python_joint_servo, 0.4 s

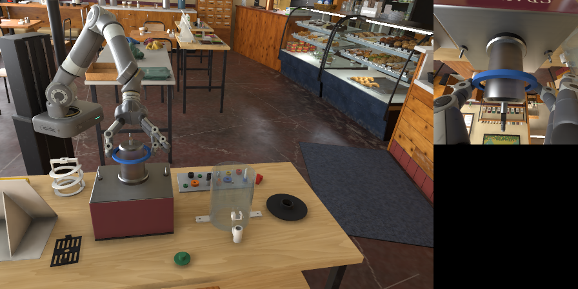R joints -32 31 -64 104 -5 29 -59, 639 -321 264, 35 -60 -72, 87 50 0, 119, tips 0 -74 176, 30 116 164, 0 68 178, -30 116 165. Torso joints 653. Base. Camera 1174 -1109 787, -26 85 -47, 95 32 6
arm.servo_j([-0.557, 0.540, -1.121, 1.823, -0.088, 0.500, -1.024])
arm.gripper.move(0.119)
arm.move_thumb(0.000, -0.074, 0.176)
arm.move_index(0.030, 0.116, 0.164)
arm.move_middle(0.000, 0.068, 0.178)
arm.move_ring(-0.030, 0.116, 0.165)
torso.move(0.653)
base.move(0.000, 0.000, 0.000)

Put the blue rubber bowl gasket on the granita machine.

arm.servo_j([-0.514, 0.592, -1.057, 1.883, -0.033, 0.372, -0.968])
arm.gripper.move(0.107)
arm.move_thumb(0.000, -0.072, 0.176)
arm.move_index(0.030, 0.120, 0.161)
arm.move_middle(0.000, 0.065, 0.179)
arm.move_ring(-0.030, 0.116, 0.164)
